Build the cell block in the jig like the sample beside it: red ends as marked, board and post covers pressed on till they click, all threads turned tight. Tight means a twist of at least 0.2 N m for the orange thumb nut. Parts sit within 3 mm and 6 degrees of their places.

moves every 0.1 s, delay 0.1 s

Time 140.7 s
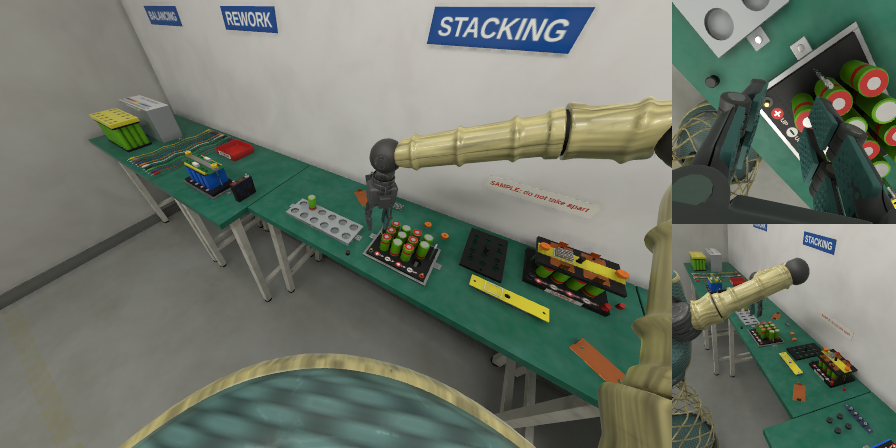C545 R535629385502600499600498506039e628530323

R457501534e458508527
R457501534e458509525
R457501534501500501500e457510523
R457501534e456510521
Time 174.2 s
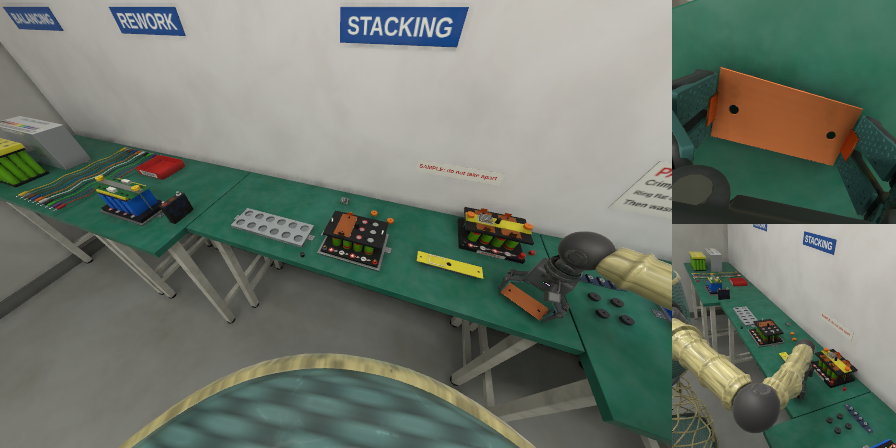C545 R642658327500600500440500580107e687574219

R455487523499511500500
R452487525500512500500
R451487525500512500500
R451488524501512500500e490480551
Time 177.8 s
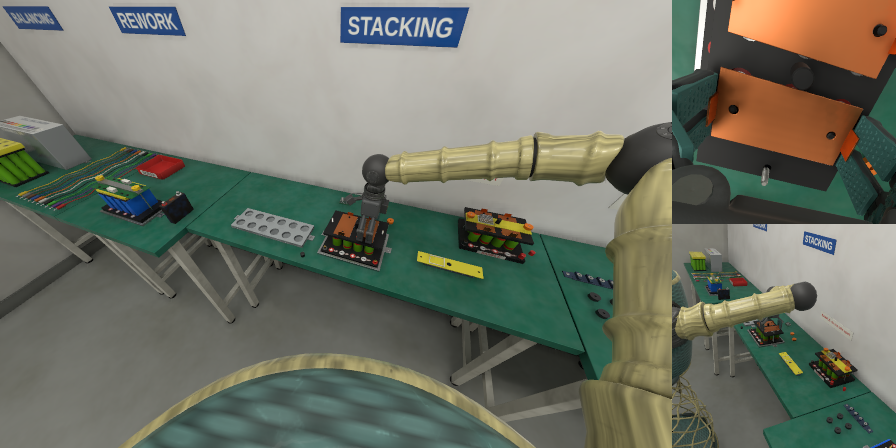C545 R532642386498600499534501594107e630544327

hold
R500501500500500500510
hold
hold
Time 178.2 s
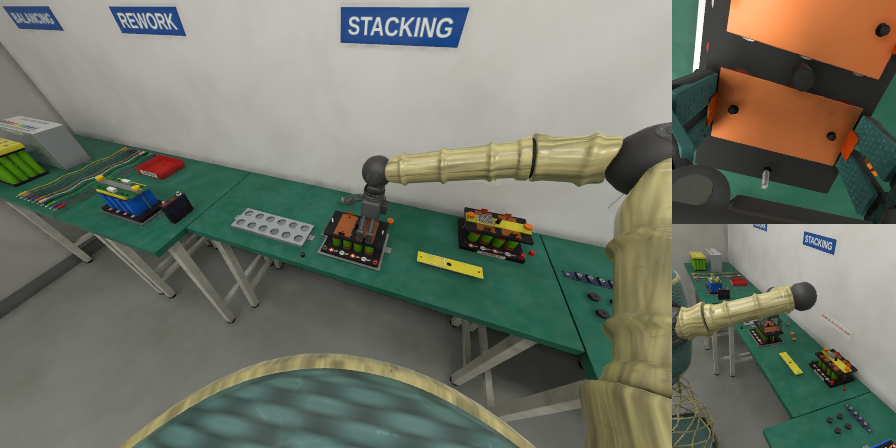C545 R532642386499600500534501594110e630544328

hold
R499495500
R499488500
R500476500e504491494
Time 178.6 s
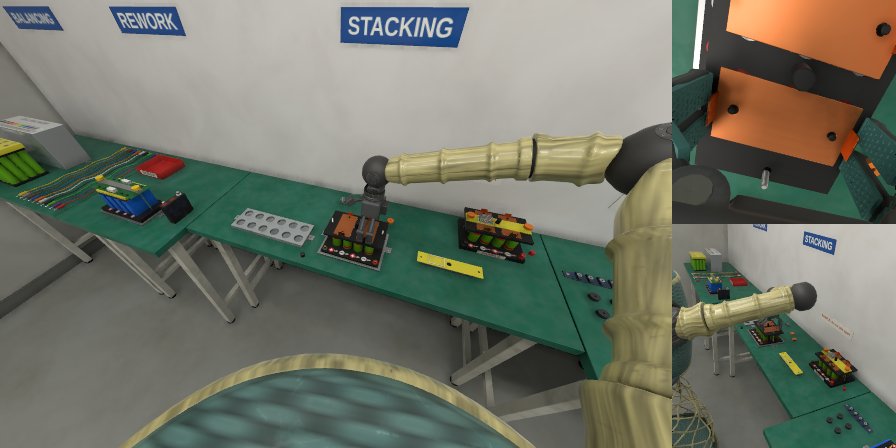C545 R532642386499600499534501594112e630544327

R502464499e506487491
R509464496e510485487
R520476492e519489482
R532493488e526497478
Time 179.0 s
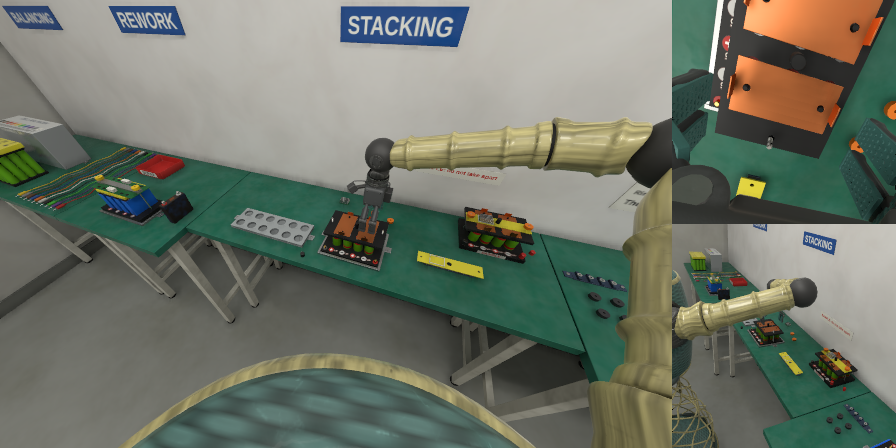C545 R534628385499600500534501594112e632538323

R542506485e533504474
R546514483500499500460e534509472
R547515483500499499460e534510470
R547515483499500499460e533512469
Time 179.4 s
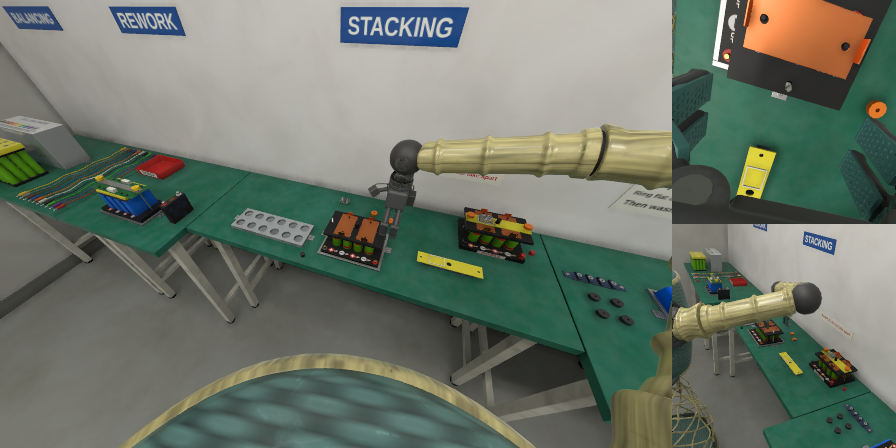C545 R551629379498600500534501594108e646539312

R547515483499500499471e533512467
R547515483e531512466
R547515483e530513464
R547515482e528513463
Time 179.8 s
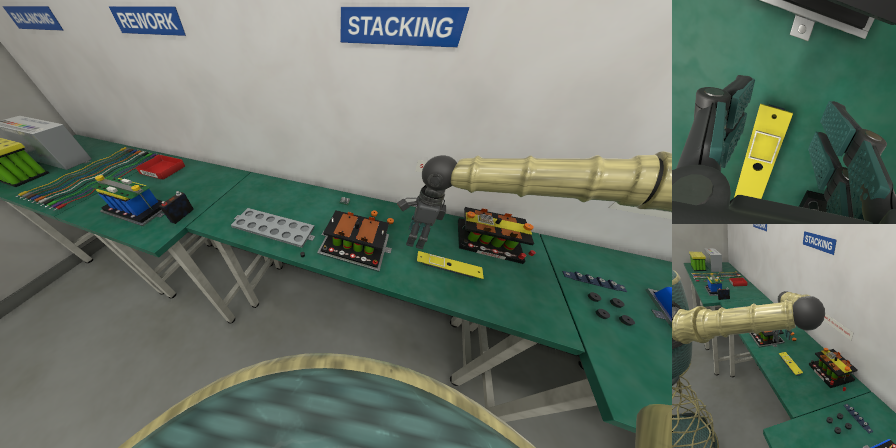C545 R571636371499600500533501594060e660545297

R547514483500500499500e526512462
R543514484e522512465
R536515487e517511471
R525515491e511510481
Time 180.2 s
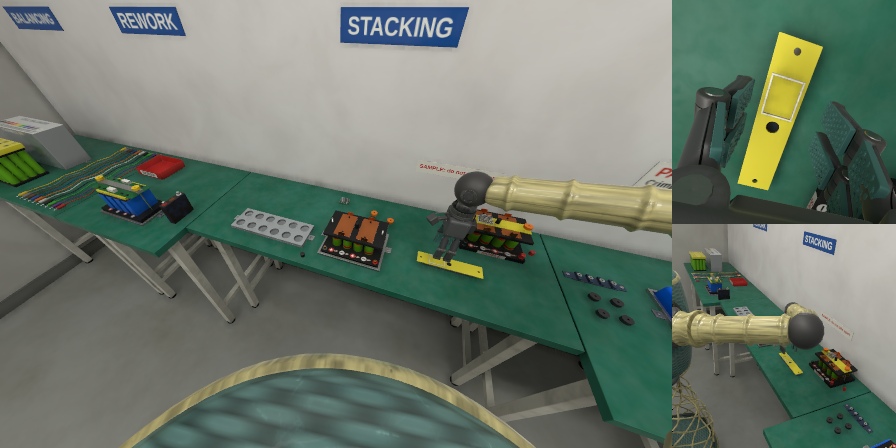C545 R592643363499600500533500594060e672551280

R512513496
R504509498
R500504499
hold
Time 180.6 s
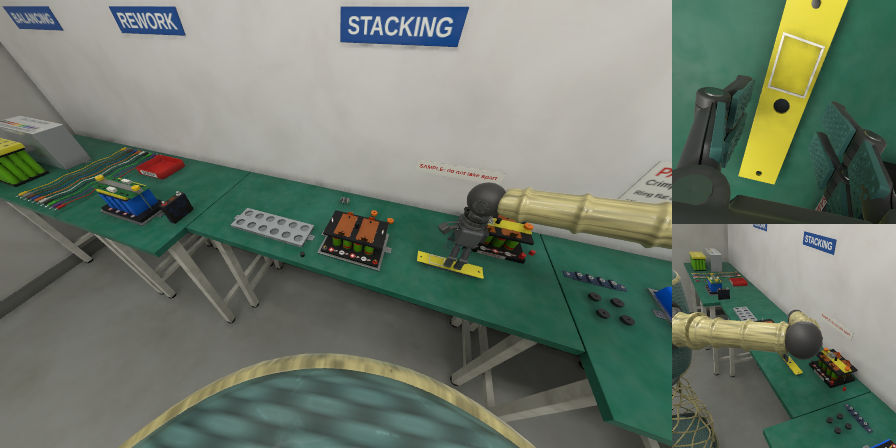C545 R599648360499600500533501594060e675554275

hold
hold
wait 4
R499507500500501499500
R500514499500502499500
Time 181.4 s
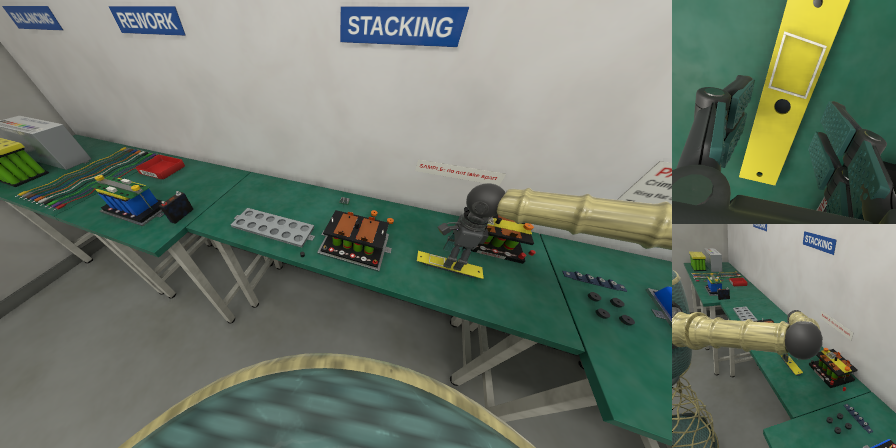C545 R599648360500600500533501594060e675554275

R500516499
R500513499
hold
R499502500
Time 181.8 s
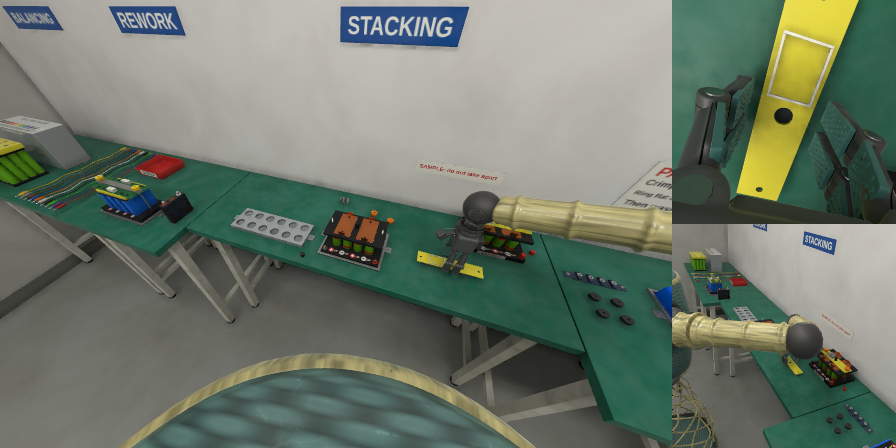C545 R599654360500600499535500594060e674555277

R499500500501500500475
hold
hold
R500500500
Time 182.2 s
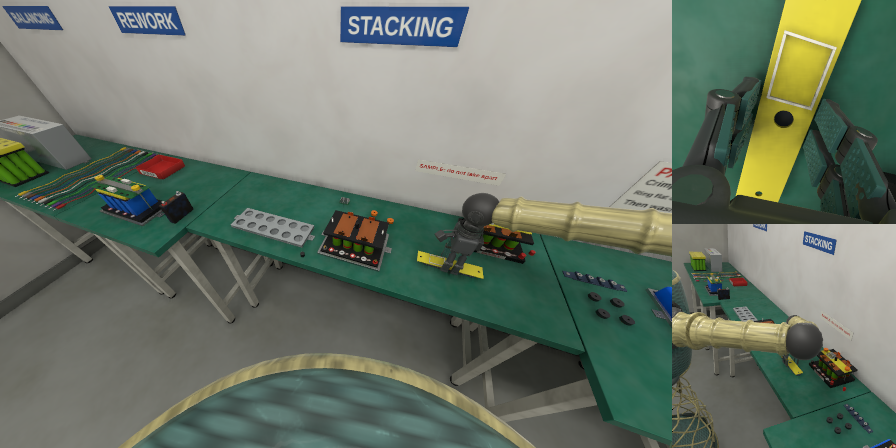C545 R599655360500600500535500594050e675555277

hold
hold
R499492500e501500498
R498482500e502497495
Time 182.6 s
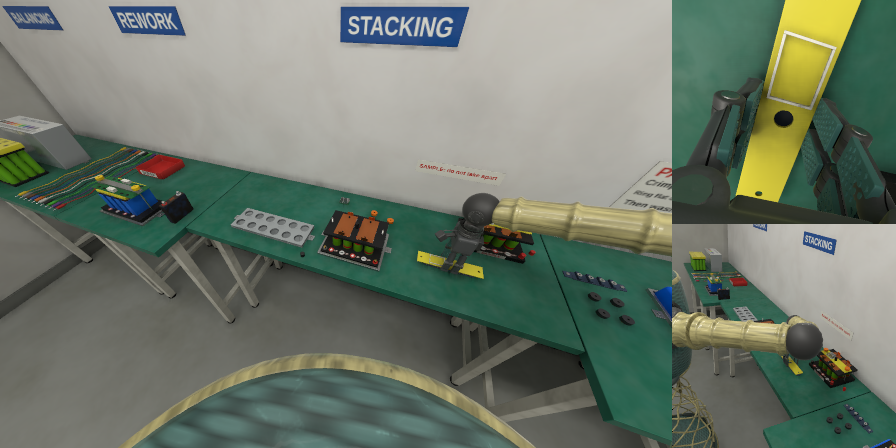C545 R599655360500600500535500594045e674556277

R494468502e499488497
R486459505e495484504
R471465510
R459476515
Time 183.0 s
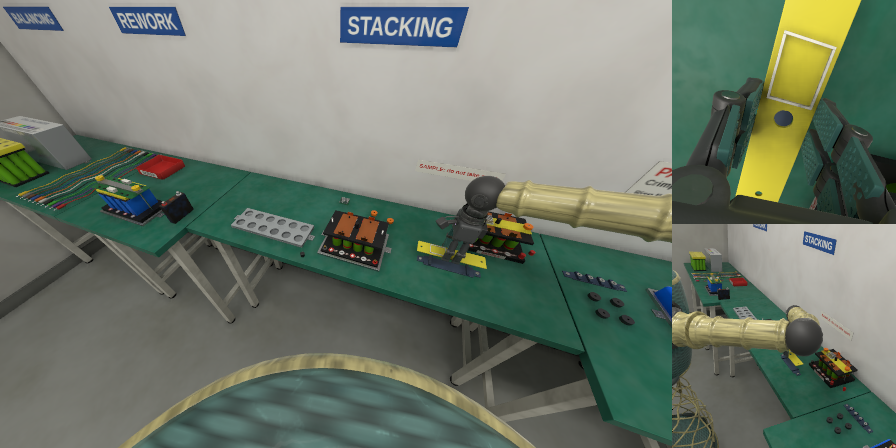C545 R595641362500600501535499594045e674552276

R452483518e474483539
R451485517e473488539
R451486517500500501500e471488538
R451486518e469487537
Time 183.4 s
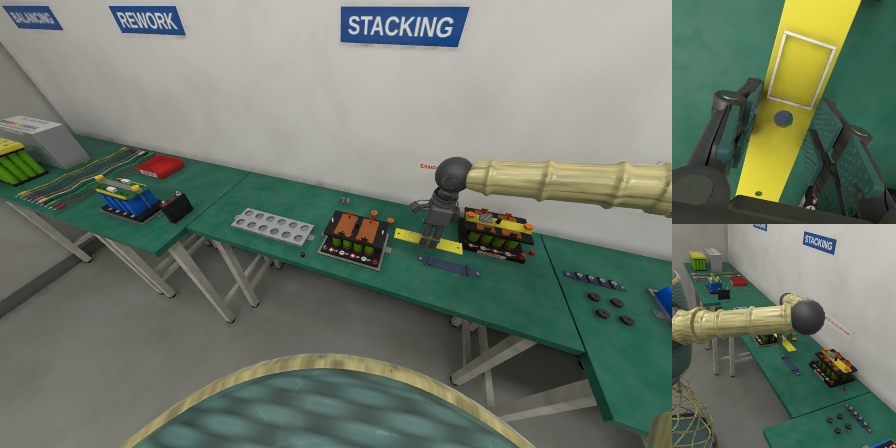C545 R574633369501600500535500594045e663544292

R450486518e467488536
R450486517e466489534
R451485517e465490532
R452486517e464491531
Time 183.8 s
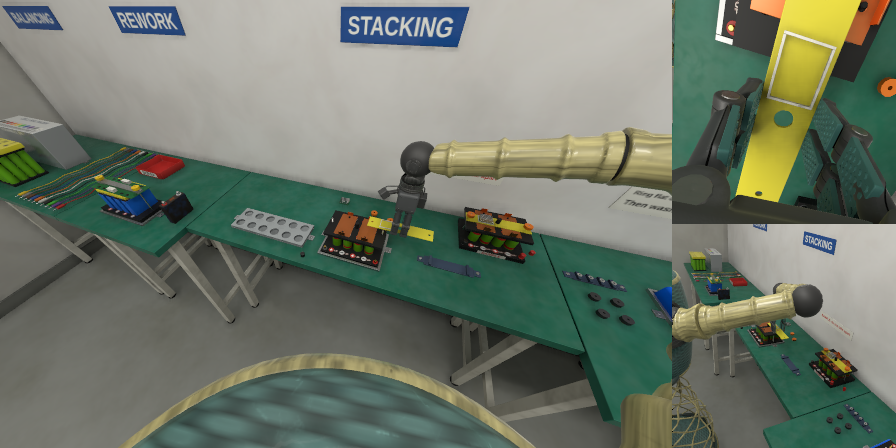C545 R553627377500600500535500594045e649538309

R452486518e462491530
R452487518e461492528
R455492516e463495525
R461500513e468500522
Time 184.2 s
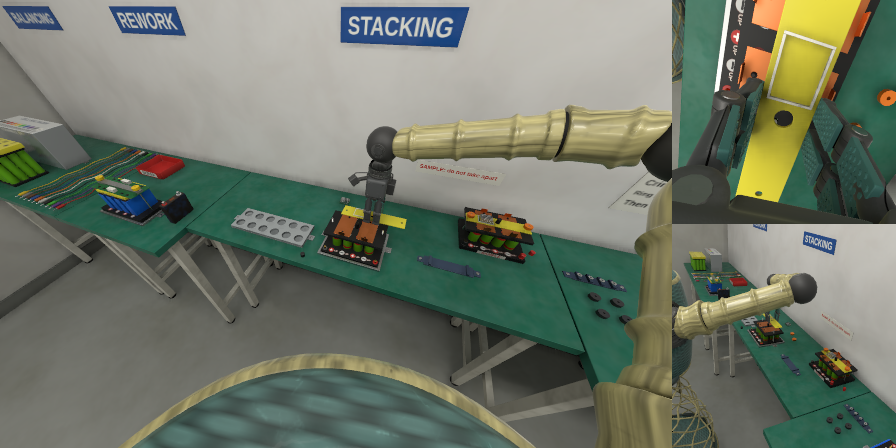C545 R532622386500600500535500594045e632535322

R475514509e479508517
R488526505e489513512
R496526502e496513507
R499517500
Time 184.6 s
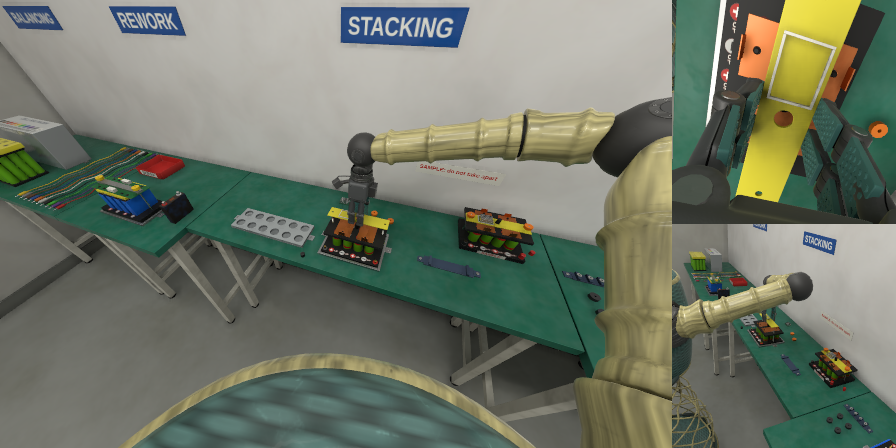C545 R522629389500600500535500594045e622537330

R500507499500499500500
R500501499
hold
hold
hold
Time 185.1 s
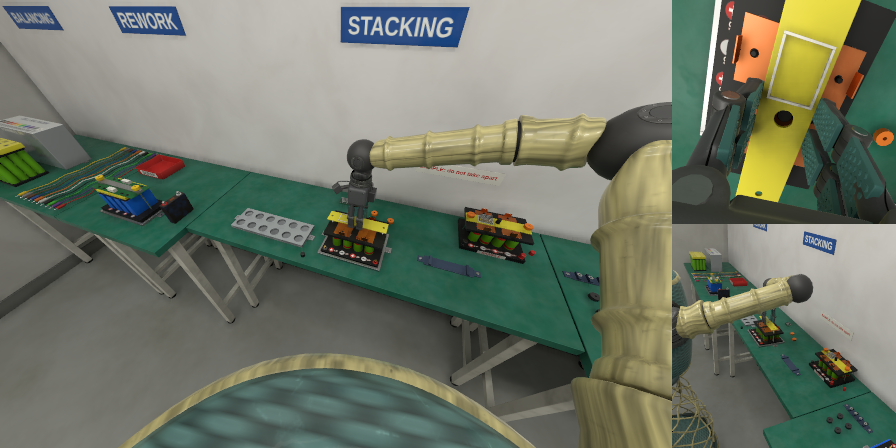C545 R522632389500600500534500594045e621539331

hold
R500500500
R499502501501501500500
R499504501
R499505500
R500505500
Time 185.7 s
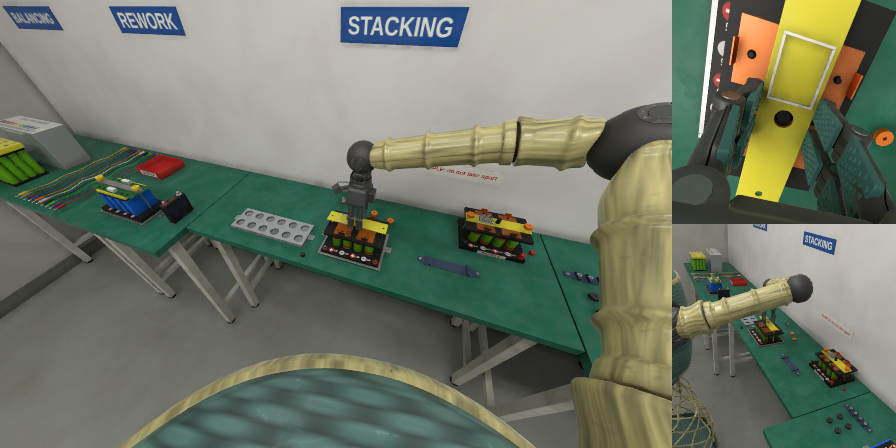C545 R522633389500600500535500594045e621539332

R500505500
R500505500
R500506500
R500505500
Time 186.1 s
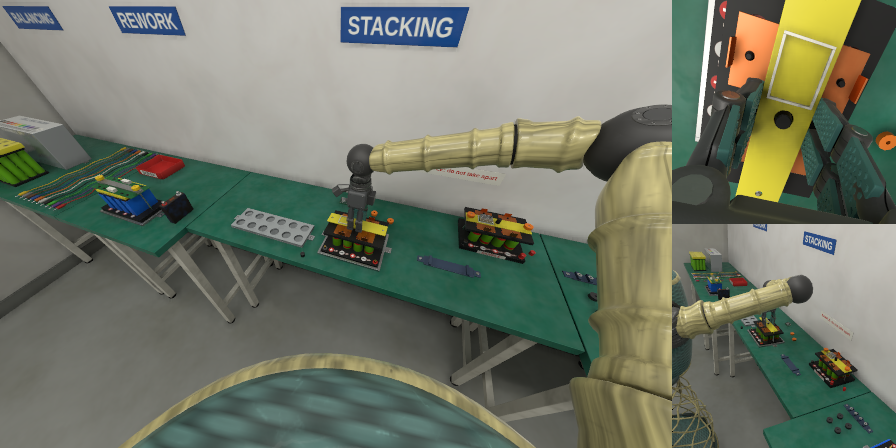C545 R522636389500600501535500594045e621540332

R500505500
R500504500
R500503500
R500502500
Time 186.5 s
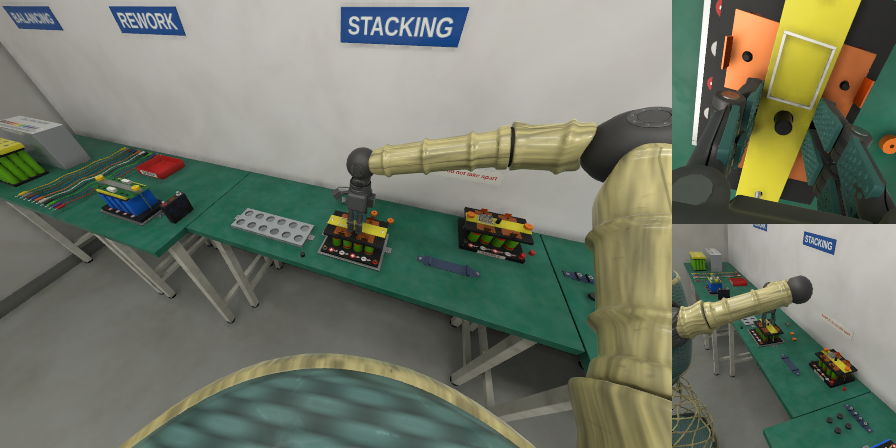C545 R522638389500600501535499594045e620541333

Re501505501
hold
hold
hold
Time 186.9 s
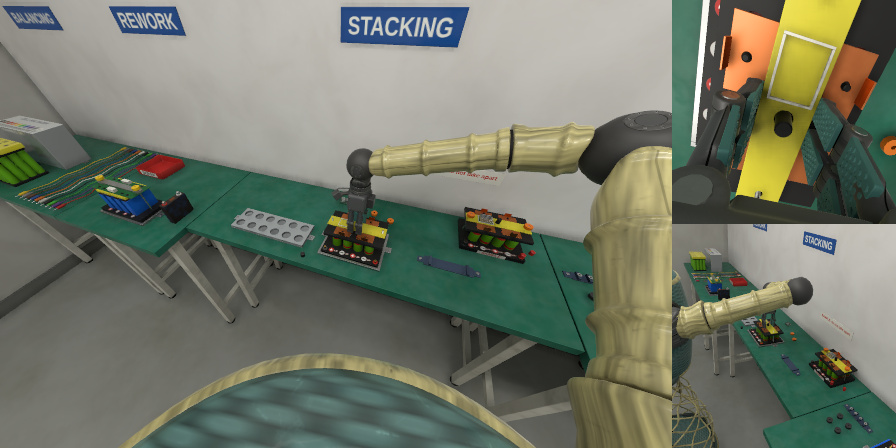C545 R522638389500600500535500594045e621543333

R499500500500500500510
hold
hold
hold
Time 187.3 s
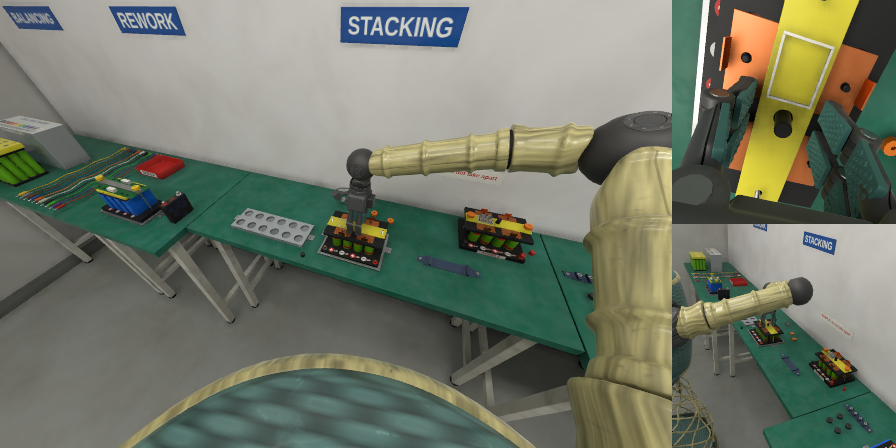C545 R522639389500600500535500594055e621543333

R500496500
R500489500
R501479500
R503468501500498500500e503486493
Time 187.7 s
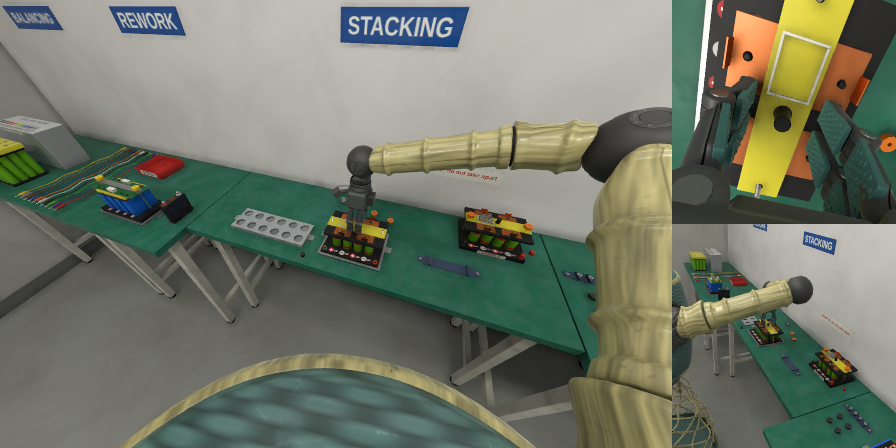C545 R522635389500600500535500594055e621541332

R509469506500494500500e507490492
R517482512500489500500e510498493
R524495517499485499500e512506495
R527504519499484500500e513511496
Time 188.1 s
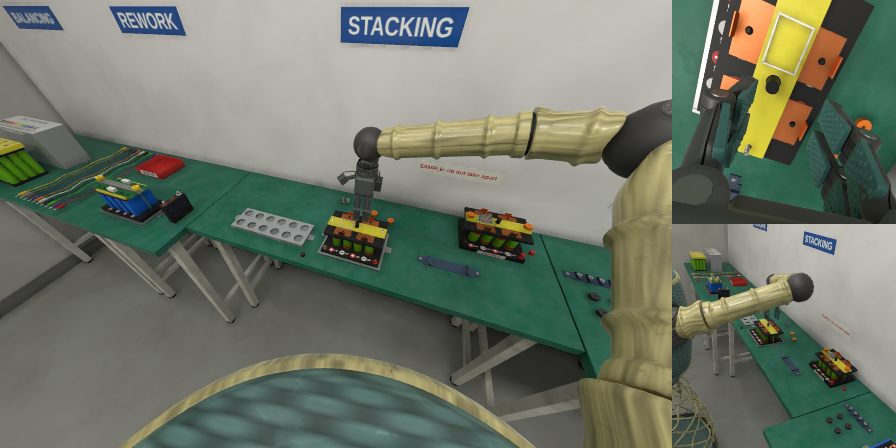C545 R528625393500600500523500597055e624537329

R527509519500483500486e513513496
R527510519500483500500e511513497
R527509519500483500500e510512497
R527509519501484500500e510512497
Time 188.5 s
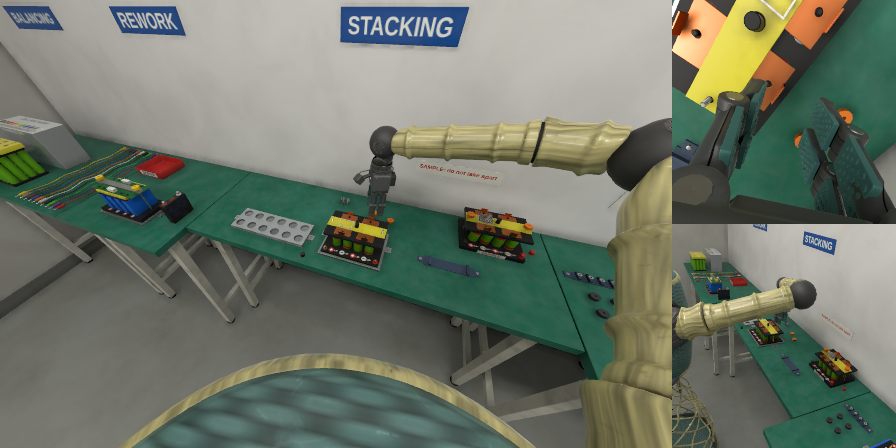C545 R540628402500600499497501600041e629543327

R527509518501484500500e510513497
R526508519500483500500e508512498
R526514519500483499500e506513499
R525521518500484499500e505516500
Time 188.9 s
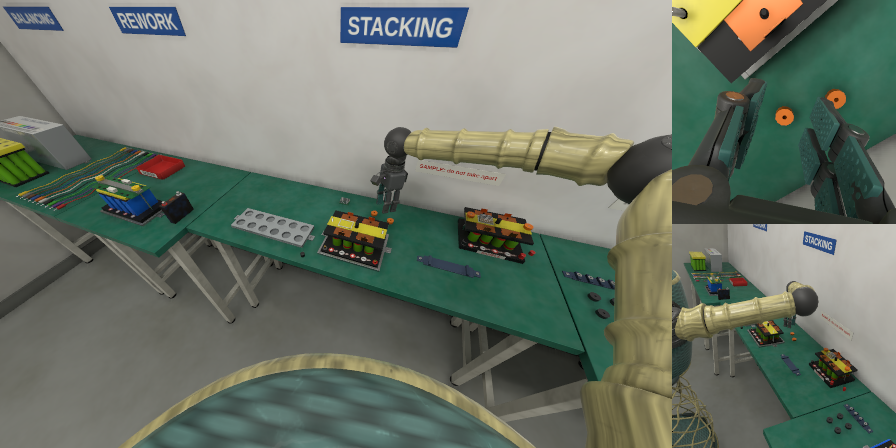C545 R552633410499600499472500596041e633548326

R520527513500488500500e504517501
R511531507501494500500e503518502
R503528503501498500500
R499520500
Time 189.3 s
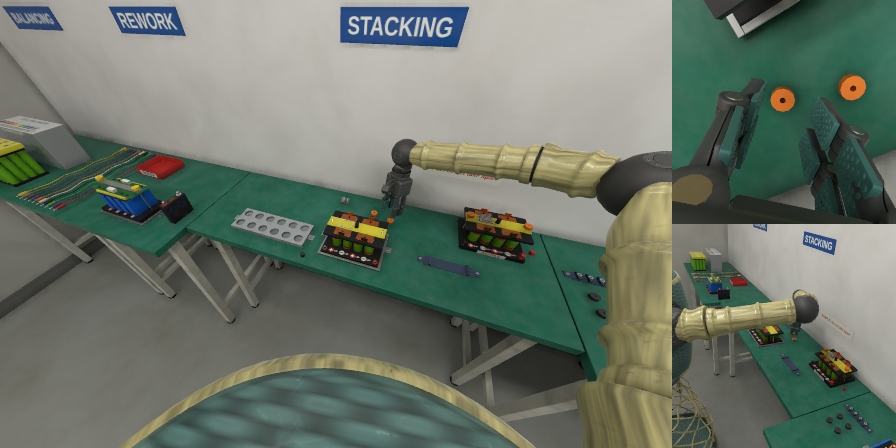C545 R559643415500600500458500591041e635556327

R499510499
hold
hold
hold
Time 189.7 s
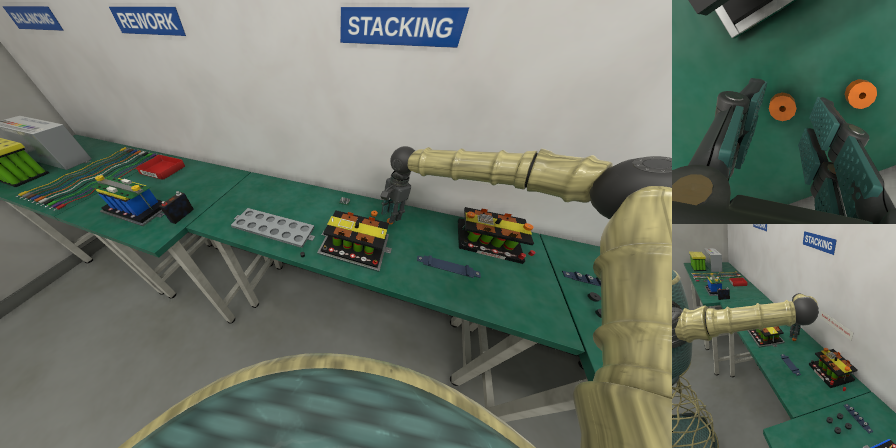C545 R559649415500600500458500591041e635558327

hold
R500507500500499500500
R501514500
R501516500
R501513501
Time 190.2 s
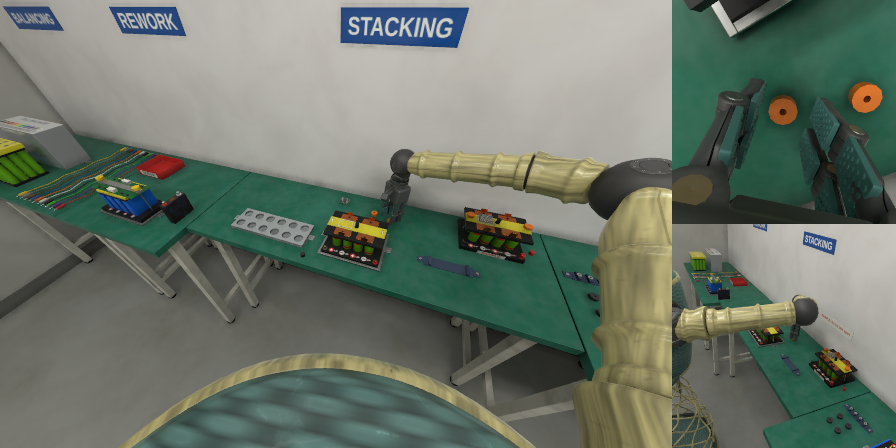C545 R560652415500600500457500590041e634560328

R500507500
R499502499500500499500e500503500
hold
R500500500500500500475
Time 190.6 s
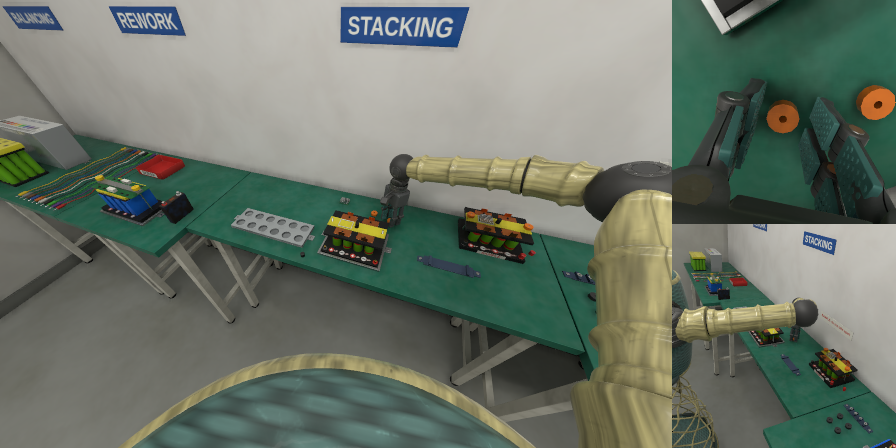C545 R560656415500600500457500590041e634561328

hold
hold
hold
hold
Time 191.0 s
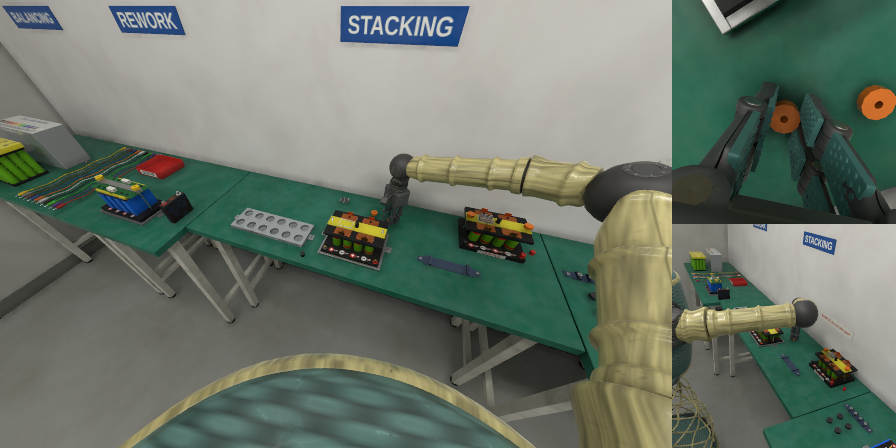C545 R560656415500600500457500590022e634561328

hold
R499492500
R499482499
R499466498e504486495
R499456497500498500500e504482494
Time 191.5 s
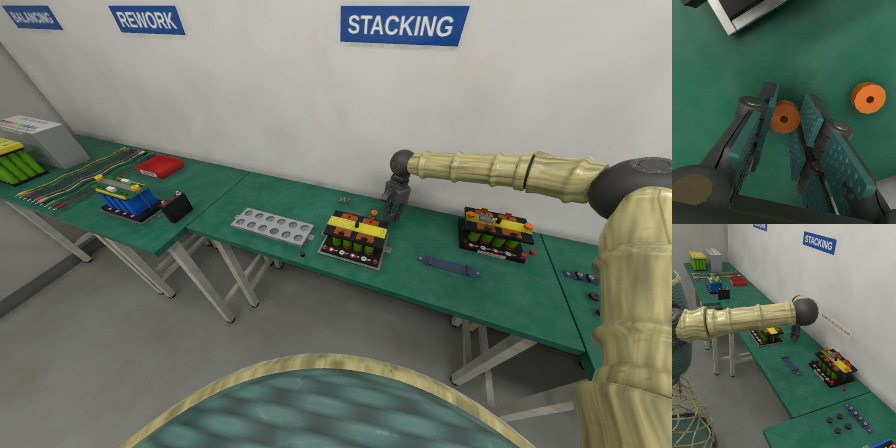C545 R560652414500600500457500590022e634559328

R495459489500492500500e505479492
R490469479499486500500e506482491
R488480474499483500500e508489491
R488488473500482500500e508494492
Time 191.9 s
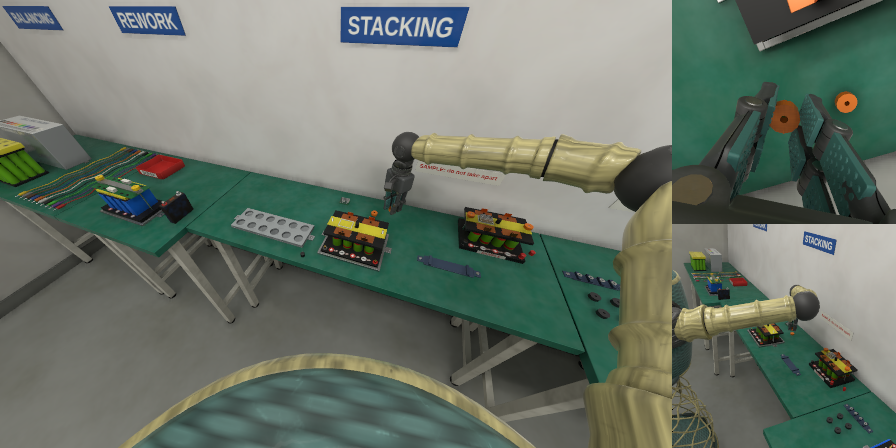C545 R557636410500600500447500585022e637551324

R488493473500482500500e507496493
R488493472499482500500e506496494
R488492472499482500500e506496494
R487492473499482500500e506496494
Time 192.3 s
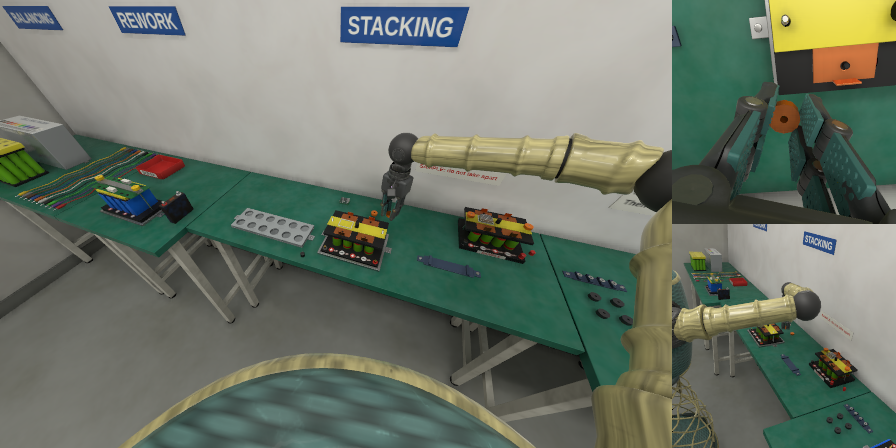C545 R551631396500600500424500565022e640549320

R487493473499482500500e504496495
R487493473500483500500e504496495
R488494473500483500500e505498495
R490497476499484500500
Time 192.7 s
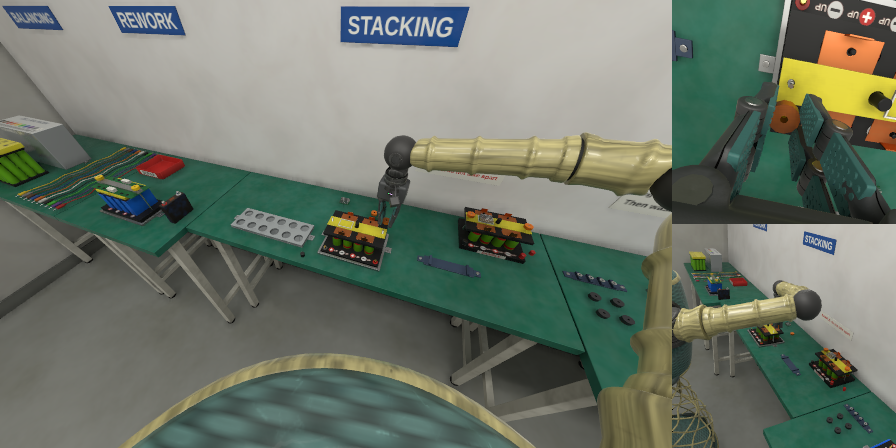C545 R546628384500600501409500542022e643547318

R493504484499489500500
R496508493499495500500
R498506498
hold
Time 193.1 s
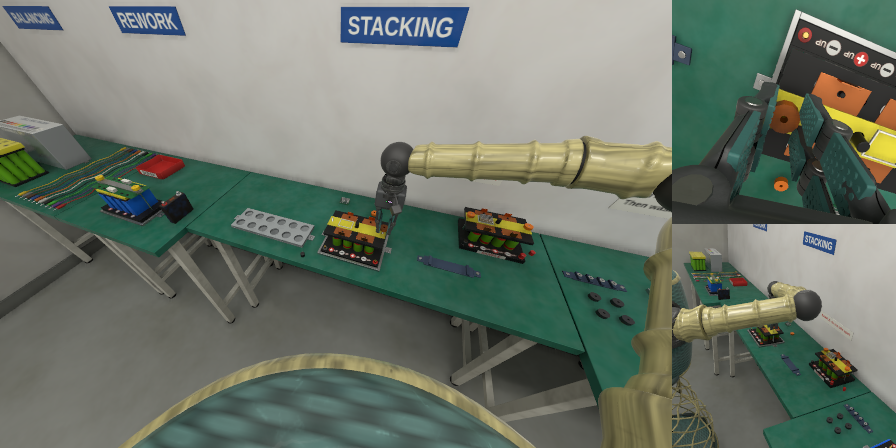C545 R543630378500600499404500529022e643547317

hold
R500500500
R500501501
R500502502501500500500
R501502504
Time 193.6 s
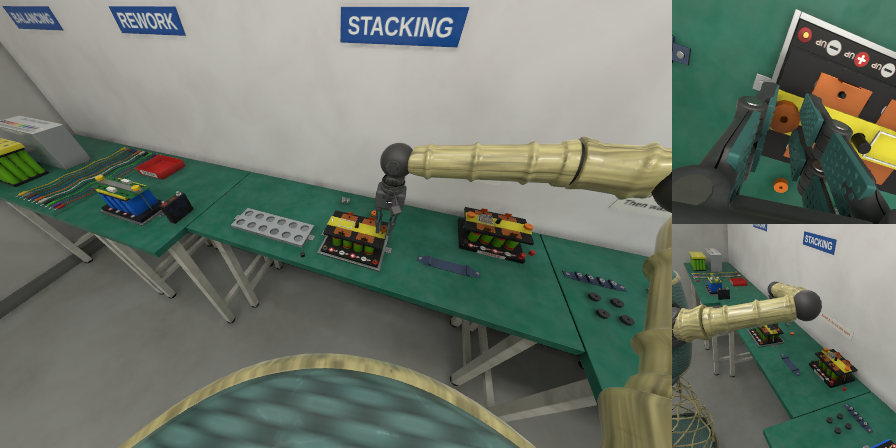C545 R543630378500600500404500529022e643547318

R501501504
R501501504
R500502504
R500503503
